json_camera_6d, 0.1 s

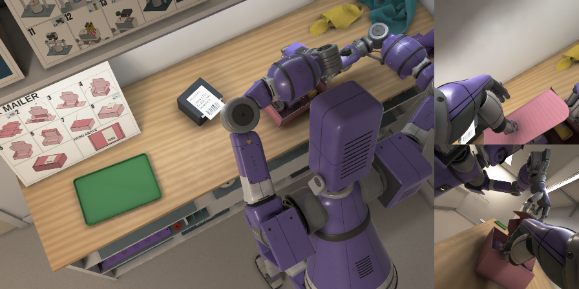R 383 -230 1476, -50 56 66, -71 18 -69, 0, tips 15 43 124, 24 48 125, 6 50 125, -10 41 62. L 251 -251 1350, -1 35 94, 57 77 -28, 51, tips 15 -14 125, 24 -80 126, 6 -80 125, -10 -40 66. Base. Camera 1367, 1 -36 -93
{"right": {"position": [0.383, -0.230, 1.476], "rotation": [0.499, 0.812, -0.303, -0.706, 0.179, -0.685], "gripper": 0.000, "thumb": [0.015, 0.043, 0.124], "index": [0.024, 0.048, 0.125], "middle": [0.006, 0.050, 0.125], "ring": [-0.010, 0.041, 0.062]}, "left": {"position": [0.251, -0.251, 1.350], "rotation": [0.821, -0.531, 0.209, 0.570, 0.773, -0.278], "gripper": 0.051, "thumb": [0.015, -0.014, 0.125], "index": [0.024, -0.080, 0.126], "middle": [0.006, -0.080, 0.125], "ring": [-0.010, -0.040, 0.066]}, "base": [0.000, 0.000, 0.000]}

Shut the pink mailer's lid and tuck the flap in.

{"right": {"position": [0.385, -0.234, 1.476], "rotation": [0.500, 0.808, -0.311, -0.713, 0.180, -0.678], "gripper": 0.000, "thumb": [0.016, 0.048, 0.122], "index": [0.023, 0.046, 0.124], "middle": [0.005, 0.046, 0.124], "ring": [-0.010, 0.041, 0.062]}, "left": {"position": [0.266, -0.224, 1.363], "rotation": [0.822, -0.528, 0.213, 0.570, 0.769, -0.289], "gripper": 0.053, "thumb": [0.015, -0.012, 0.124], "index": [0.024, -0.080, 0.126], "middle": [0.006, -0.080, 0.125], "ring": [-0.010, -0.040, 0.065]}, "base": [0.000, 0.000, 0.000]}
